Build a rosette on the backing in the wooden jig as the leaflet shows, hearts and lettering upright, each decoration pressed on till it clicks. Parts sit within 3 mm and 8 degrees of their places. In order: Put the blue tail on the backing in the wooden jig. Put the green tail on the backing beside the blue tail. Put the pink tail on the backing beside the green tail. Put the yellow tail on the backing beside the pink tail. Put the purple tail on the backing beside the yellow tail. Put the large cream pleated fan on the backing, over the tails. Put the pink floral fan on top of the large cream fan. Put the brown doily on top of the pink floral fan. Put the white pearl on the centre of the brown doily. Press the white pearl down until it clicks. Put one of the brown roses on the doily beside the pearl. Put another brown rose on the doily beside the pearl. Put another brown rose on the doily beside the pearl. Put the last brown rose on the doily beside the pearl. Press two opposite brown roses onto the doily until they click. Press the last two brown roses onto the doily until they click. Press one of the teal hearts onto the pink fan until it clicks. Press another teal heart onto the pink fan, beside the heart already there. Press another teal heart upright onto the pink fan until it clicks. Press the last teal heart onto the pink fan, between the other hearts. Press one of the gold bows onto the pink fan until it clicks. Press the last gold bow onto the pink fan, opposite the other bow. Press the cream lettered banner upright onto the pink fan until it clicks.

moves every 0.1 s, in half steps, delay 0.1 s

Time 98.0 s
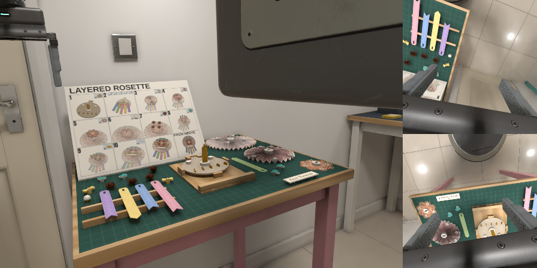C513 R543511381500600500414500448110e586426421 L418503363500600500414500448110e414417303

hold
B500500496
B499500486
B497500471
R504500501 L503498503 B495500456
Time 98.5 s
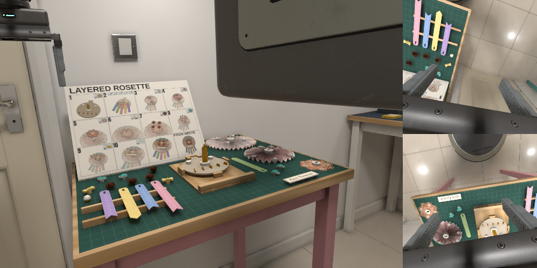C513 R546511380500600500413500451110e588426420 L420503366500600500413500450110e414417305

B494500443
L508498502 B494500435
R504500501 L504500501 B493500428
B492501425
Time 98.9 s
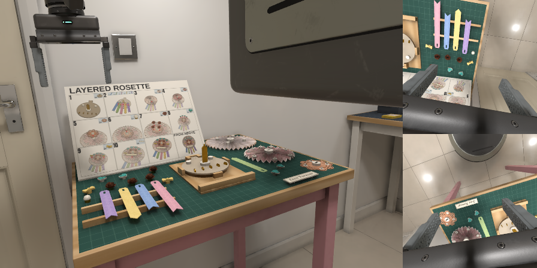C513 R564511379500600500406500466110e610426411 L438503386500600500406500466110e420417325

L500500500 B492501424
B493500427
B493500434
B494500443
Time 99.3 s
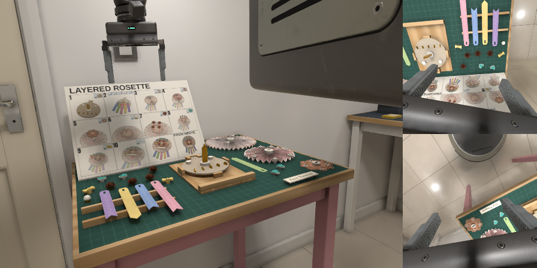C513 R586511372500600500401500487110e638426394 L464503406500600500401500487110e434418351

L496500499 B495500452
B497500466
R496500499 L496500499 B498500480
L496500499 B501500497
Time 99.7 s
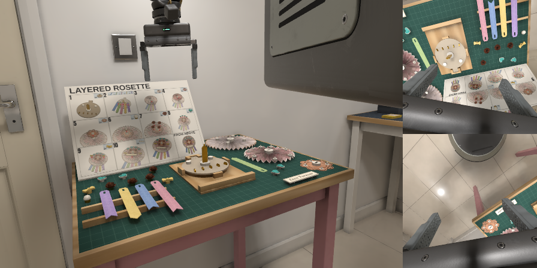C513 R597511366500600500400500500110e654426379 L481503415500600500400500500110e446417366

R496500501 L494502499 B509500513
B519501531
R494500507 L493504503 B529501546
B538502558
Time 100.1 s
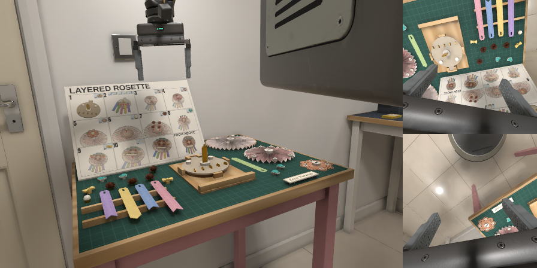C513 R592511372499600501400499494110e651426385 L473502415500600500400500494110e443417366

L495504505 B544503566
B547503571
B548503571
B545503567
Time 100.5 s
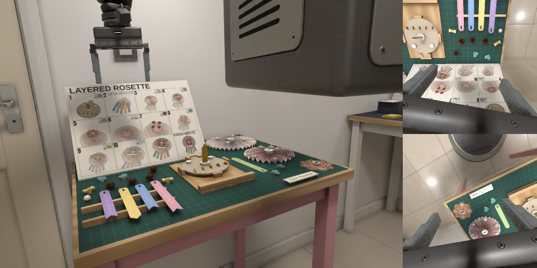C513 R571511396500600500403500476110e627426418 L446503416500600500403500475110e426418360

B540503561
B532502548
B523501532
B512501517
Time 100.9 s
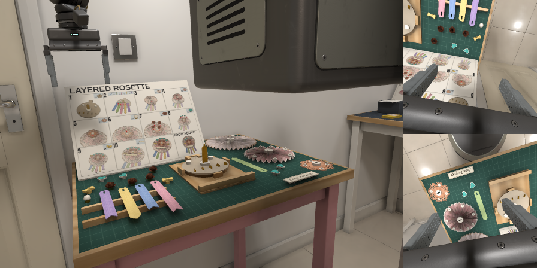C513 R549511413500600500408500460110e599426445 L422503411500600500409500460110e412418352

L509494498
R507498496
hold
R500500500
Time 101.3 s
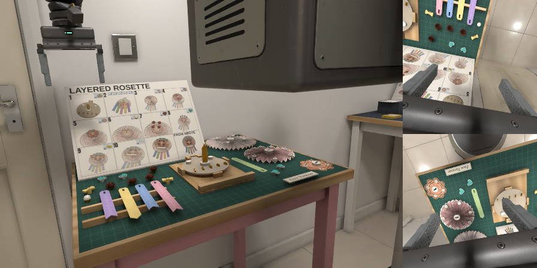C513 R548511414500600500409500458110e594426449 L422502410500600500409500458110e410418351

hold
hold
hold
hold
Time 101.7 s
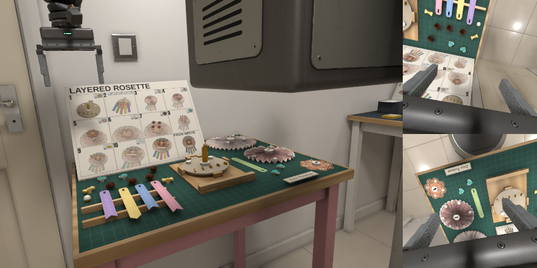C513 R547511414500600500409500458110e595426449 L421503410500600500409500458110e410418351

hold
hold
R499502504500516500500e505482495 L505510495500514500460 B500500500
R498504508498536501500e510464486 L518520486500530500460
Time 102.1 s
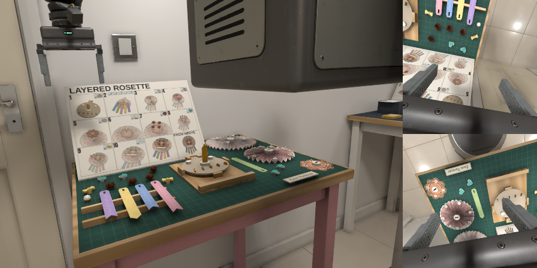C513 R547511414500600500409500459110e595426449 L421503410500600500409500459110e410418351

R499504514497564503500e519466488 L533534475500554500460
R500506516497586505500e526488496 L543546465500574500460
R499508520495600505500e530506505 L550556460500588500460
R496508524493606504500e529514507 L553560459500594500460
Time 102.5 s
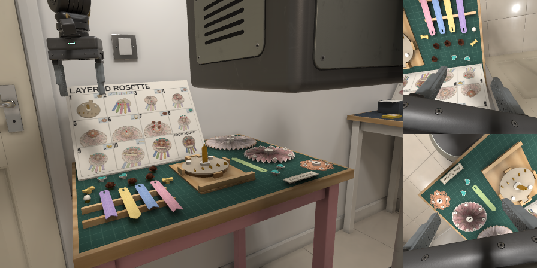C513 R547512417497600499400497506110e598421447 L428511404500600500400500499071e409419350

R496510526491608504500e529516507 L553562459500596500462e485536505
R498510524491608504500 L554564455500596500500e484546508
R499508522489606502500 L551560457500594498500e492540515
R497508522487606501500 L551560457500594500500
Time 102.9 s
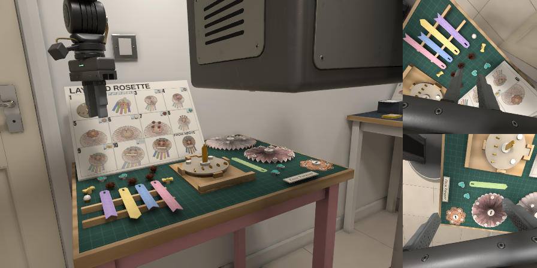C513 R547514422492600496432497574110e604424448 L439523396500600500422500562026e406426351

R497510522487606501500 L553560459500596500500
R498510524485608501500 L555562457500596500500
R498510524485608501500e526516504 L555562457500596500500e512538538
R497508522484606500500e524514502 L553562457500596500500e517540543
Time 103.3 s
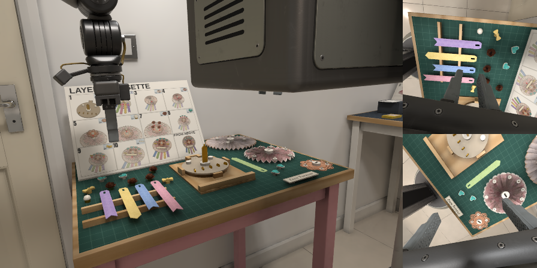C513 R546516427488599494501507600110e609428450 L449536387500600500478500597026e407433356

R497508522482606498500e524516502 L553560457500594500500e518546545
R497510522480606497500e525530506 L554562455500596500500e524556547
R498510524480606497500 L553560457500594500500e526558547
R498508524480606497500 L550560460500592500500
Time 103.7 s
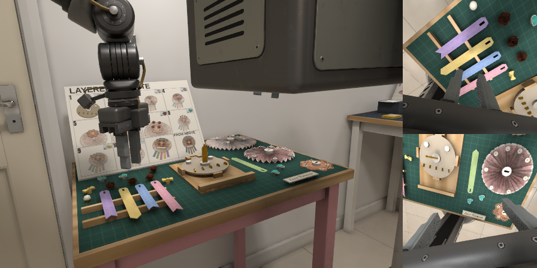C513 R546518431484598491568518571110e614432450 L460549378500600500544500590026e411442366

R498508524478606497500 L546554463500584500500
R497510522476604496500 L538544468500570500500
R497508522475604494500 L528530476500550500500e517548523
R497508522473604494500 L518520486500532500500e507544506
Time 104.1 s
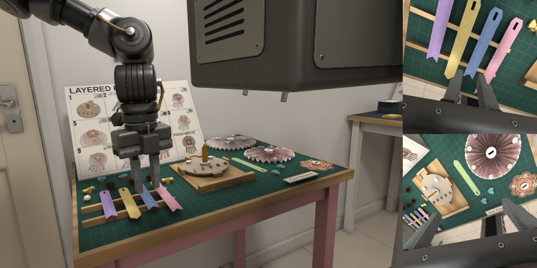C513 R545520436479597489598522502110e618437451 L469559371500600500584500554026e417455374

R496508524473604494500 L508510494500516500500e498528500
R496510524473602494500 L503504497e500512500
R497508520475590494500 Le498506500
R498506518477578495500
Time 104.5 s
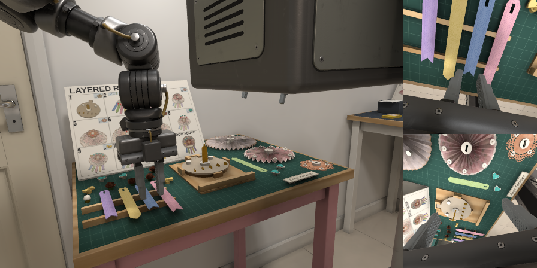C513 R544522441475596488574511434110e622441451 L470561370500600500590500544026e418461375

R499506512482558496500
R500502508488538497500
R500500502494518499500
R500500500
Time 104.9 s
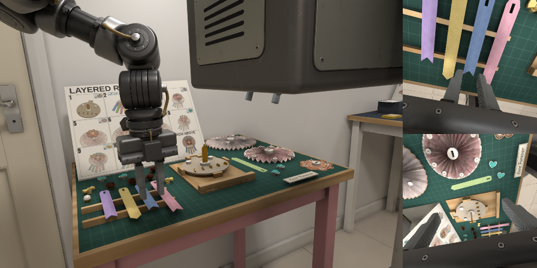C513 R544522443472595486545500411110e624444451 L471561370500600500590500545026e418461375

hold
hold
L498510500
L499522498500502500500
L499532498
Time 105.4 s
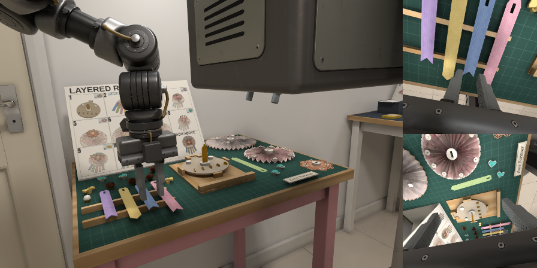C513 R544522443472595486544500410110e624444451 L470562370500600500590500544026e418462375

L498532500
L500524500
L500514500
hold
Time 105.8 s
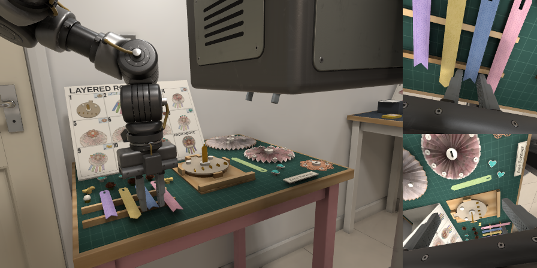C513 R544522443472595486544500410110e624444451 L470568370500600500590500544026e417468374

hold
hold
L500500498500500500485
hold
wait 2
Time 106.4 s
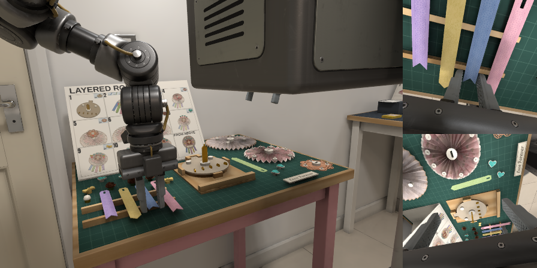C513 R544522443472595486544500410110e624444451 L470568369500600500590500544021e417469374

hold
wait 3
L501484502
L509470506500502500500
L538466521500510500500
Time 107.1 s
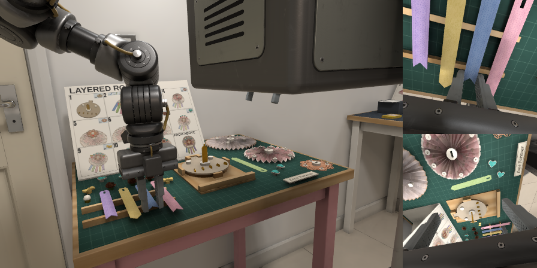C513 R544523443472595486544500410110e624444451 L470567369500600500590500544021e417468374

L569472537500516500500e577468565
L593480551498522500500
L600486556498524500500
L589496548500522500500
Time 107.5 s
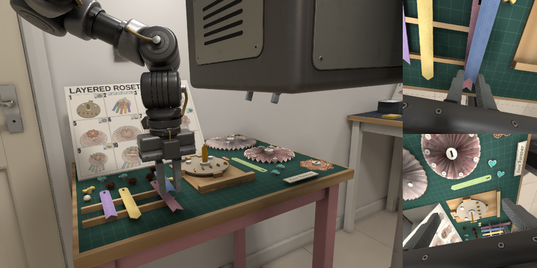C513 R544522443472595486544500410110e624444451 L482561376500600500594500535021e430462385

L571502537502518499500
L544510523
L522514511500506500500
L507512504
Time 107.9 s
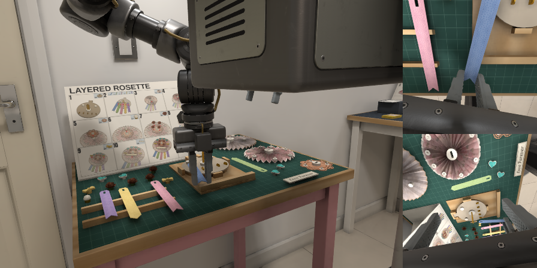C513 R544522443472595486544500410110e624444451 L497561384500600500597500523021e445463393

hold
hold
hold
L498502500
L500506500
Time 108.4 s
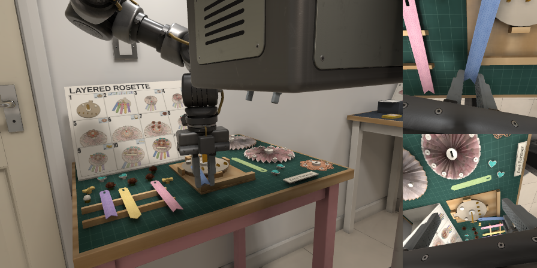C513 R544522443472595486544500410110e624444451 L498563384500600500598500521021e446464393

L500510500
L500510500
L500510500
L500508500
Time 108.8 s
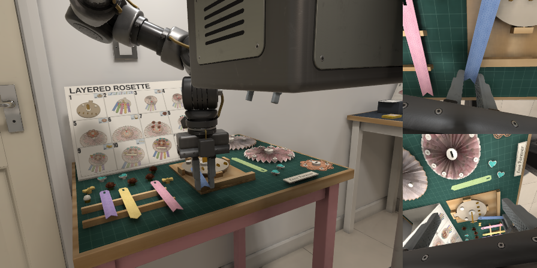C513 R544523443472595486544500410110e624444451 L498565385500600499598500521021e446465393

L500506500
L500506500
hold
hold
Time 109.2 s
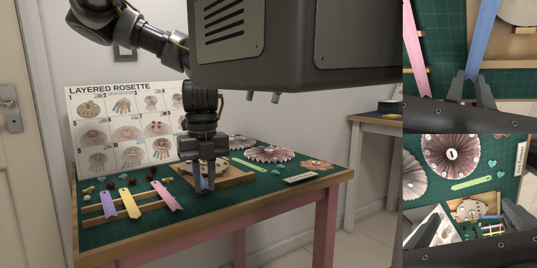C513 R544523443472595486544500410110e624444451 L498566385500600500598500521021e446467393

hold
L500500500500500498510
L500500500500500498506
hold
hold
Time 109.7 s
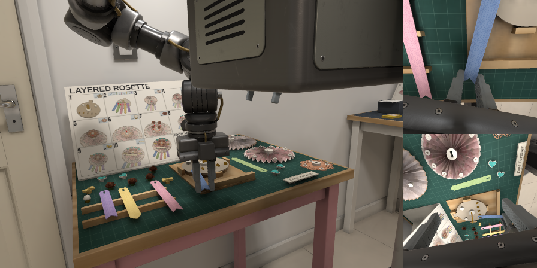C513 R544522443472595486544500410110e624444451 L498566385500600500598500521023e445467393

R499506498502494500460 L498490500500496500500
R498516491506484499460 L494476501500492500500
R495532485513466497460e473504508 L482456506503478497500
R493550476519444496460e456508510 L464438514504454493500
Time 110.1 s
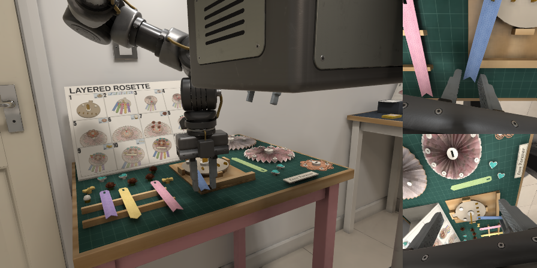C513 R544524443473595487549502413092e623445452 L498564385501600500597500524027e445465393

R491566469524426495460e444520511 L448424521503434488540
R490574465526416496467e432528511 L439420523501424486540e409428440
R490578463524410493500e425530511 L437418524500418484540
R490576463522410493500 L437420524498418483540
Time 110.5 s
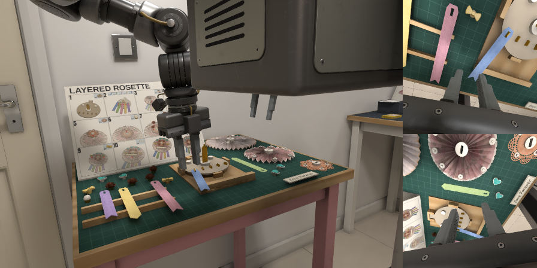C513 R543537437482598491584511446034e612448454 L489550388507600504579492561032e430453384

R492578463519410490500 L436426526494416482540
R492576465517412490500 L434436528492414480540
R491570467513420489500 L433444530492414480535
R492560471511430490500 L432450527491414477500e442482414
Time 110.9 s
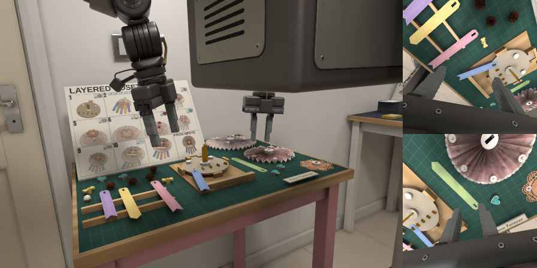C513 R541552430492600496599508508030e596456455 L476535394516598508530488595090e412443367

R495544478508446492500 L437454524489418479500
R497530485505462495500 L444460522488430481500
R500518492502478499500e477504495 L459470517489448485500
Re492498498 L473480512492464490500
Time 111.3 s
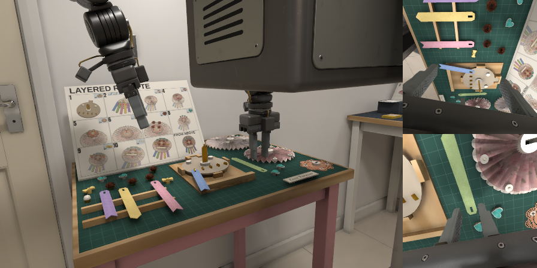C513 R539562425500600500588500547030e584463454 L463525399525596512472495596110e402440352

L486488507497478493500
L495496503
hold
hold
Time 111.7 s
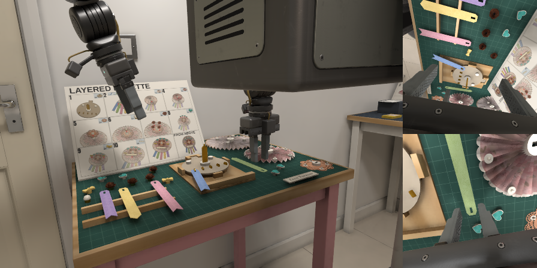C513 R539563425499600500586500550030e583462453 L459522401528595514455500589110e399440347

L500500500
R500502500
R500512498500500498500
R500522498
R500530498
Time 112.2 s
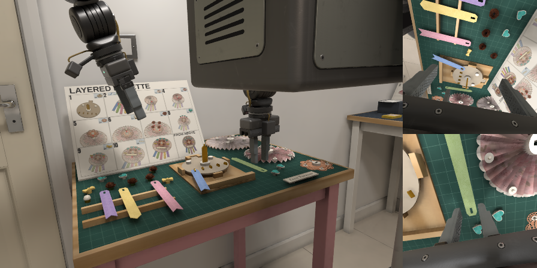C513 R540565424500600500587500550030e583463453 L459523401528595514455500590110e399440347

R500532500
R500526500
R500514500
hold
